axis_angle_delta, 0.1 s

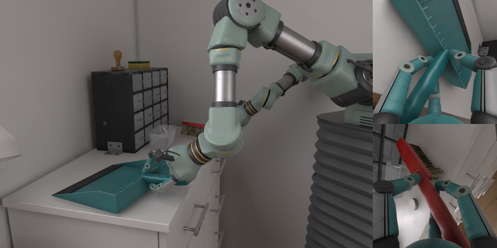R 566 257 48, 66 42 -62, -53 -33 -78, 19, tips 0 -37 146, 7 4 146, -6 4 146. L 240 705 37, 65 43 -62, 52 34 78, 18, tips 0 36 146, 8 -5 147, -4 -4 148. Camera -403 982 357, 84 -49 -23, -50 -87 0

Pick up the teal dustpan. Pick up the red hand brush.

right position: -1.0 -0.4 0.9; rotation: -0.14 -0.17 0.97 2.4; gripper: 0.4; thumb: 0.0 1.3 -0.3; index: -1.5 -1.0 -1.0; middle: 1.4 -0.9 -1.0
left position: 1.6 -1.7 1.6; rotation: 0.05 -0.02 -1.00 8.1; gripper: 0.3; thumb: 0.0 -0.4 -0.1; index: -0.7 0.5 -0.4; middle: 0.9 0.7 -0.6
